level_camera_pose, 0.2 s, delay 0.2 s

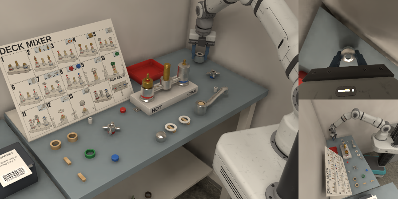R 256 692 1367, 2 99 10, 99 0 -16, 45. Camera 725, 2 57 82, 100 -4 0
R564673592502599510599500484045

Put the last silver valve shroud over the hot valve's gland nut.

R554660577501600509600500493041
